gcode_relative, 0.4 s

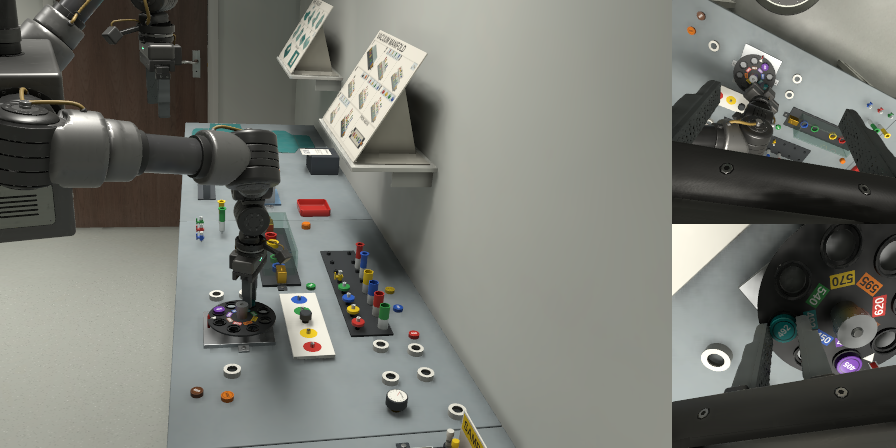R 499 24 51, 0 1 -100, -58 -81 -1, 24. L 312 52 503, 0 0 -100, 0 100 0, 110. Base. Camera 88 -1243 808, 40 83 -39, 91 -41 7

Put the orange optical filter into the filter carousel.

T1 G91 G1 X-0.5 Y0.2 Z9.0 A0.0 B0.0 C0.0 S38.6
